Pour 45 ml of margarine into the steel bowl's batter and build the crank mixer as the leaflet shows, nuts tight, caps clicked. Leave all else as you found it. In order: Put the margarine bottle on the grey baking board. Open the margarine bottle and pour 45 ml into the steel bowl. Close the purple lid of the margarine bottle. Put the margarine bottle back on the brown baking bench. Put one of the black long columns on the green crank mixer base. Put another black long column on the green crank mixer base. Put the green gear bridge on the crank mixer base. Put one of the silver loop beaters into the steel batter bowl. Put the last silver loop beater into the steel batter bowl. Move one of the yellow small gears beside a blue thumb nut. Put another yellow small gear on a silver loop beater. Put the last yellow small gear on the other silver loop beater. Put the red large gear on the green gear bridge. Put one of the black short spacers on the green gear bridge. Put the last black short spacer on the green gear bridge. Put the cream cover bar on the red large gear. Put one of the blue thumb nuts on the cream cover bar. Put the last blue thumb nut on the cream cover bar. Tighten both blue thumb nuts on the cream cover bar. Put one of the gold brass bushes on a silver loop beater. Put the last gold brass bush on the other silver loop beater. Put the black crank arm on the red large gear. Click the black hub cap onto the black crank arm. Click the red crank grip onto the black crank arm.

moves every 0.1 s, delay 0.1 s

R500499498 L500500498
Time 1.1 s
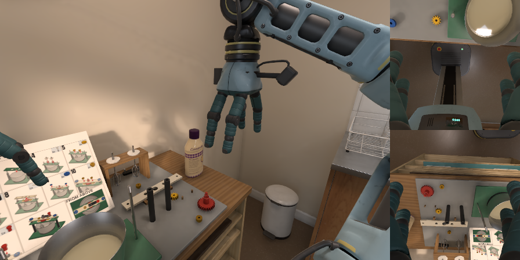C519 R520531336500600500438500422112t519434631i519566631m481566631r481434631e576513299 L427539298500600500562500578112t519566631i519434631m481434631r481566631e437520230 E449519

E509506
E533520
E566540
E599560
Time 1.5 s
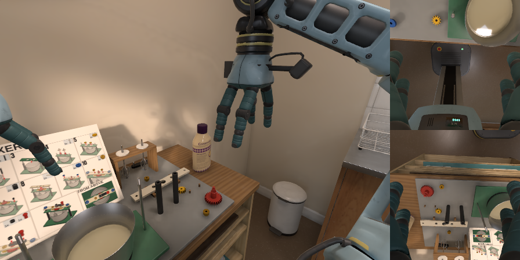C521 R524530335500600500435500424112t519434631i519566631m481566631r481434631e578512296 L430538301500600500565500576112t519566631i519434631m481434631r481566631e437519233 E456523

E622573
E630579
E623574
E601561
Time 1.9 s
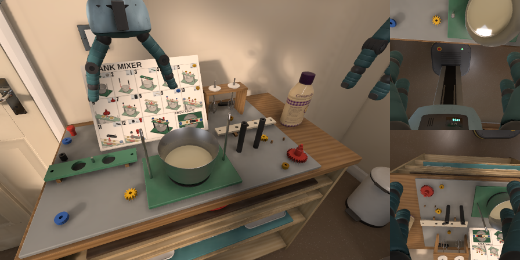C537 R571525313500600500407500464112t519434631i519566631m481566631r481434631e600507253 L472533328500600500593500536112t519566631i519434631m481434631r481566631e446514266 E487542

E566540
hold
hold
hold
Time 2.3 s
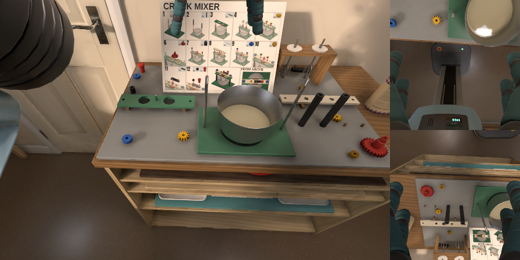C549 R597521289500600500400500498112t519434631i519566631m481566631r481434631e604503223 L508529336500600500600500502112t519566631i519434631m481434631r481566631e463510286 E500550

hold
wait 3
R499497499 L499497498e500498500
R499491499e500492501 L499491498e500492500
R499483499e500484500 L498483498e500484500
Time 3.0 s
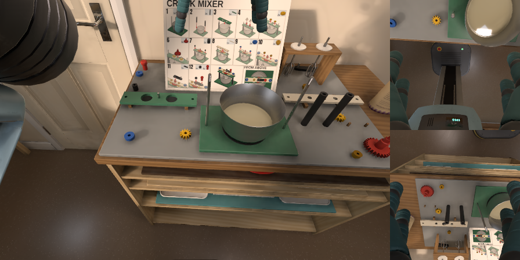C550 R598520288500600500400500499112t519434631i519566631m481566631r481434631e604502221 L510528336500600500600500501112t519566631i519434631m481434631r481566631e464509286 E500550

R499475498e499477501 L498475498e505479499
R499468498e498473502 L498469498e511476495
R498470498e499473502 L499470499e509476496
R499472499e500473501 L499471499e505475498
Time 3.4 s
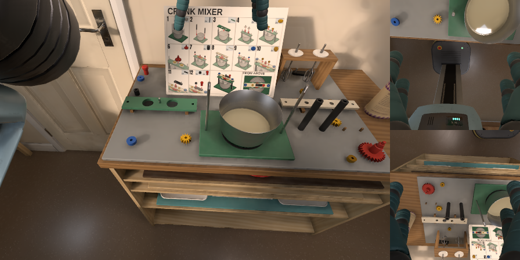C550 R597516285500600500400500500112t519434631i519566631m481566631r481434631e602499219 L510524334500600500600500499112t519566631i519434631m481434631r481566631e466506284 E500550

R499473499e500473501 L499473499e501474500
R499472499e500473501 L499473499e500474500
R498472499e500473501 L498473498e500474500
R498472499e500474501 L498473498e501474499
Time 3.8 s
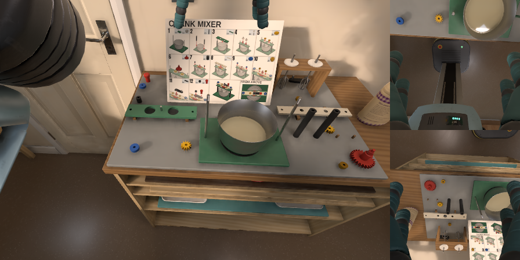C549 R599516284500600500400500499112t519434631i519566631m481566631r481434631e604498217 L511524332500600500600500501112t519566631i519434631m481434631r481566631e467506281 E500550

R498474499e500475501 L499474498e500475500
R499478498e502476499 L499479498e493475504
R499486498e503483498 L499486499e491481505
Re502492499 L498494499e494490503
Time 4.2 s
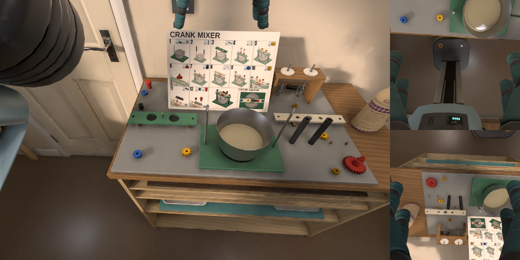C551 R596521288500600500400500499112t519434631i519566631m481566631r481434631e602503221 L509529336500600500600500501112t519566631i519434631m481434631r481566631e463510286 E500550

hold
hold
R499499499
hold
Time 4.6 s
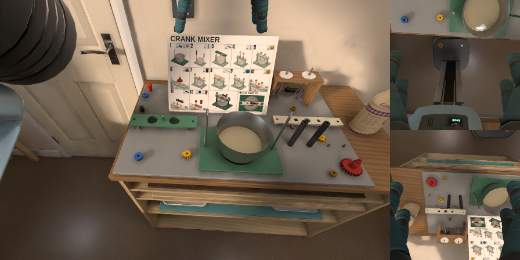C550 R593518289500600500400500500112t519434631i519566631m481566631r481434631e599500222 L505527338500600500600500500112t519566631i519434631m481434631r481566631e459507288 E500550

hold
B502497497
B508489488
B517478475
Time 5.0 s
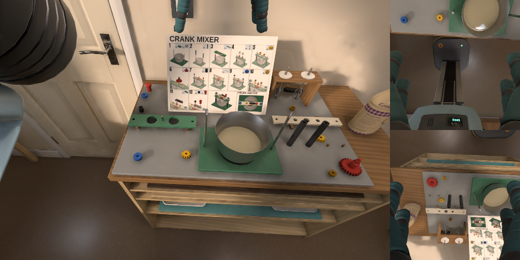C550 R594518288500600500400500501112t519434631i519566631m481566631r481434631e600500222 L507526338500600500600500499112t519566631i519434631m481434631r481566631e462507290 E500550

B525467463
B531458454
B534453449
B534452447
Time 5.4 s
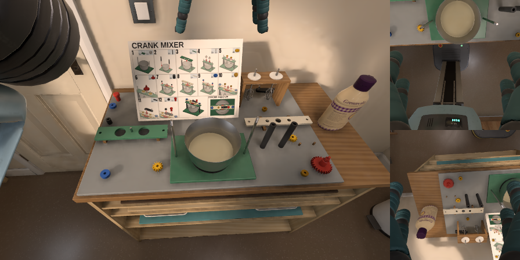C549 R614523286500600500400500506112t519434631i519566631m481566631r481434631e612505219 L530532341500600499600500493112t519566631i519434631m481434631r481566631e476512291 E500550

B533454449
B529459455
B524467463
B517477474
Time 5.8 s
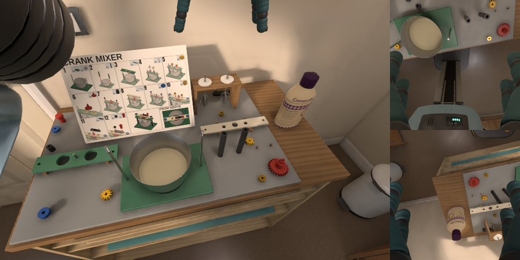C550 R599522280499600500400499505112t519434631i519566631m481566631r481434631e600504212 L515530333499600500600501495112t519566631i519434631m481434631r481566631e462510284 E500550

B508489488
hold
hold
hold
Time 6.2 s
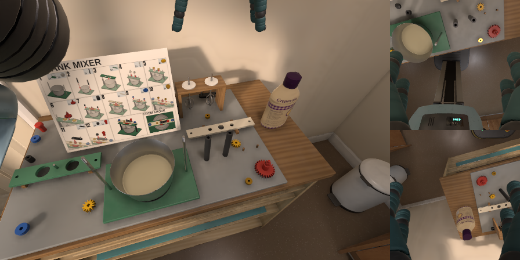C550 R598521284500600500400500500112t519434631i519566631m481566631r481434631e604503217 L511529333500600500600500500112t519566631i519434631m481434631r481566631e464510285 E500550

hold
hold
hold
hold
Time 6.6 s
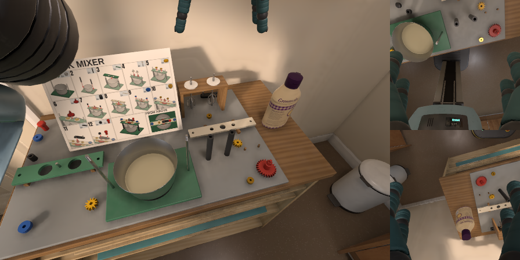C550 R596520283500600500400500499112t519434631i519566631m481566631r481434631e602502217 L509529332500600500600500501112t519566631i519434631m481434631r481566631e462509282 E500550

hold
hold
hold
hold
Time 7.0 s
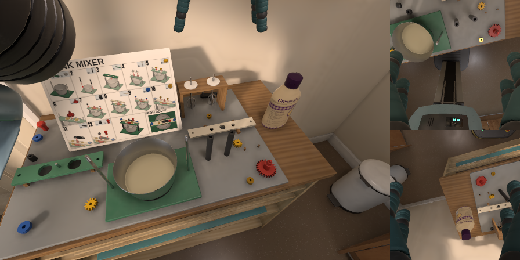C550 R595520283500600500400500499112t519434631i519566631m481566631r481434631e601502216 L508528331500600500600500501112t519566631i519434631m481434631r481566631e461509282 E500550

hold
Rt500497499i500503499m500503499r500497499
Rt500489494i500512494m500512494r500488494
Rt500479488i500521488m500521488r500479488
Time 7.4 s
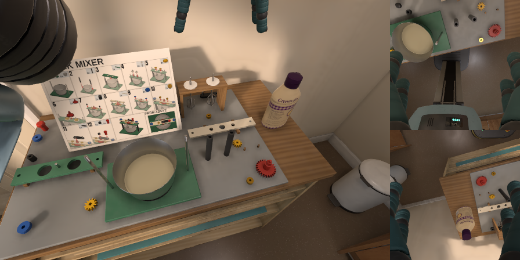C550 R601521286500600500400500501112t519427628i519572628m481572628r481428628e606503219 L514529335500600500600500499112t519566631i519434631m481434631r481566631e467510286 E500550

Rt500476484i500524484m500524484r500476484
Rt500482487i500519486m500519486r500481486
hold
Rt500497497
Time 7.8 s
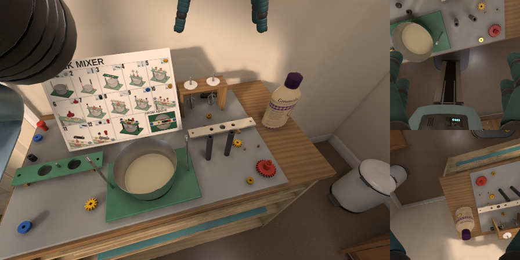C550 R595520283500600500400500499112t519406613i519593614m481593614r481407614e601502216 L508528331500600500600500501112t519566631i519434631m481434631r481566631e461509281 E500550

hold
hold
R499501501501500501500
R502506508504498503500
R508515521508496507500e511510504
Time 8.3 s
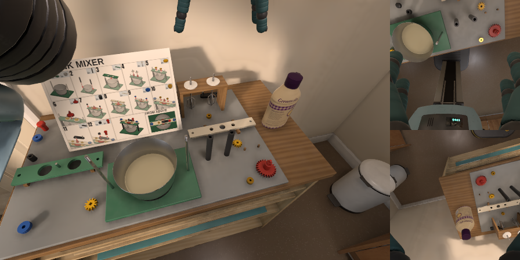C550 R596521285497600502400497498112t519405613i519594613m481594613r481406613e602503216 L507528331500600500600500501112t519566631i519434631m481434631r481566631e461509281 E500550

R514527537514493511500e518516507
R519539553520491515500e524523510
R521550567525490517500e530532513
R521560578530490517500e533541517
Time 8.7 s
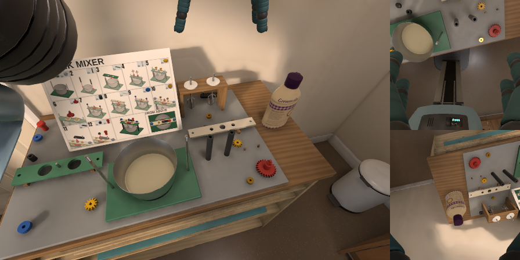C550 R601533302480596520402483487112t519405613i519594613m481594613r481406613e610510220 L508528331500600500600500501112t519566631i519434631m481434631r481566631e461509282 E500550

R517569585534491516500e534549520
R512576587537493514500e531555523
R503581585537495510500e527560526
R494584579536498506500e521562528
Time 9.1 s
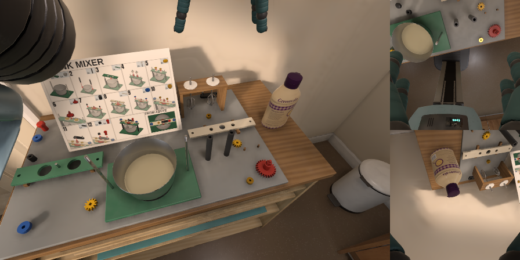C551 R609563337459572556409475466112t519405613i519594613m481594613r481406613e623529228 L511528331500600500600500500112t519566631i519434631m481434631r481566631e464509282 E500550

R484584570534500503500
R475580559532502500500
R468573547528504497500
R465563534523505495500
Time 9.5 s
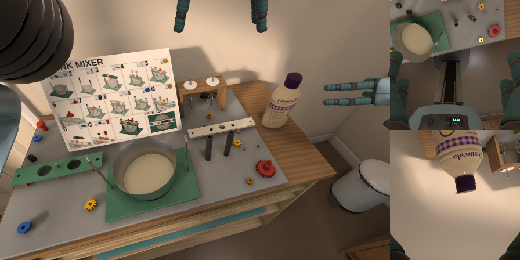C550 R604592361460547579409488460112t519405613i519594613m481594613r481406613e630551241 L514530335500600500600500499112t519566631i519434631m481434631r481566631e466510286 E500550

R466551523519504495500
R470537514514504496500e495530518
R478525508509503497500e496519512
R487512503505502498500e497511509
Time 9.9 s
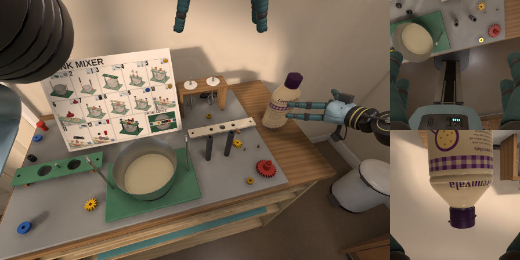C550 R595605367465535587407499463112t519405613i519594613m481594613r481406613e629562247 L514529335500600500600500499112t519566631i519434631m481434631r481566631e467510286 E500550

R494505500e499504503
hold
hold
hold
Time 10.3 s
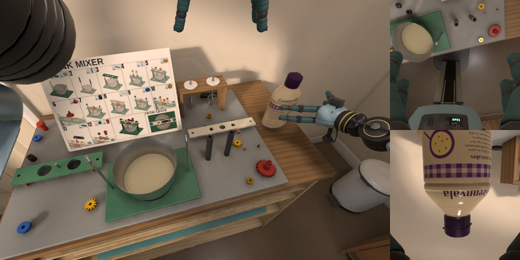C550 R594606367466535587407500463112t519405613i519594613m481594613r481406613e628562248 L514529335500600500600500499112t519566631i519434631m481434631r481566631e467510286 E500550

L498500498
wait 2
R498498498
R497497498
hold
R498498499
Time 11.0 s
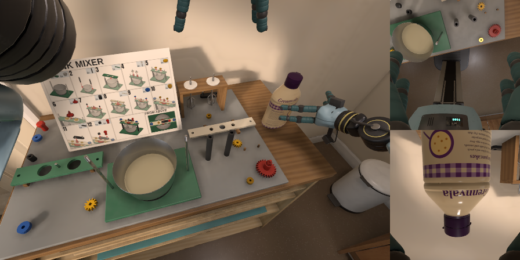C550 R594605367466534587407500463112t519405613i519594613m481594613r481406613e628562248 L514529335500600500600500499112t519566631i519434631m481434631r481566631e467510286 E500550

hold
hold
R496508506
R492518513501499500500
R489526520
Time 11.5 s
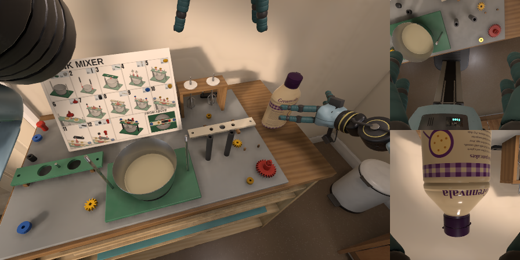C550 R593608369465534587407500463112t519405613i519594613m481594613r481406613e628565250 L514529335500600500600500499112t519566631i519434631m481434631r481566631e467510286 E500550

R488529523
R487524525
R487518526500500499500
R487511526
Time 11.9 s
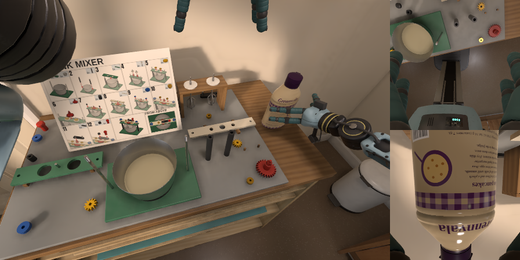C550 R589617377464534587407499462112t519405613i519594613m481594613r481406613e622576258 L514529335500600500600500499112t519566631i519434631m481434631r481566631e467510286 E500550

R488507525
R489504523
R490502520
R493501513
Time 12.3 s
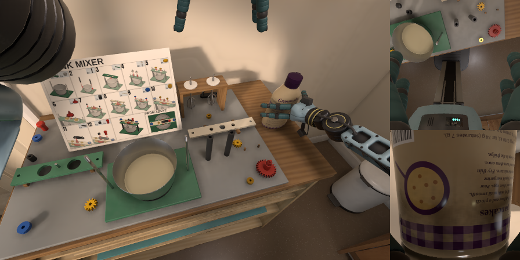C550 R585620387464534587408500462112t519405613i519594613m481594613r481406613e617579267 L514529335500600500600500499112t519566631i519434631m481434631r481566631e467510286 E500550

R496500505500500500500
hold
R499499499
hold
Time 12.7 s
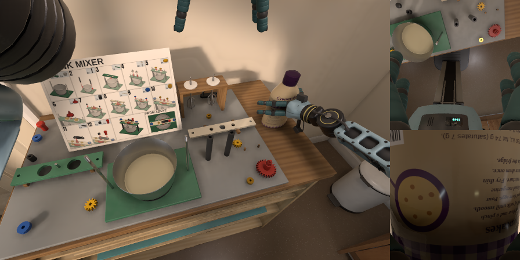C550 R584620389464534587408500462112t519405613i519594613m481595613r481405613e616580268 L514529335500600500600500499112t519566631i519434631m481434631r481566631e467510285 E500550

hold
hold
hold
hold
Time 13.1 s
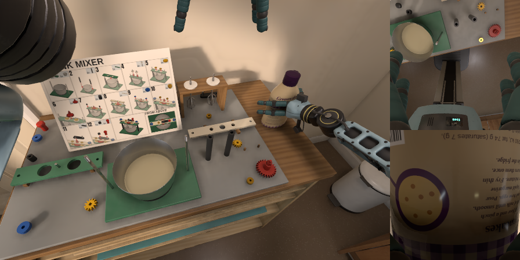C550 R584620389464534587408500462112t519405613i519594613m481595613r481405613e616580268 L514529335500600500600500499112t519566631i519434631m481434631r481566631e467510286 E500550

hold
Rt500513509i500487509
Rt500514509
Rt500513508i500488508
Rt500511507i500489507
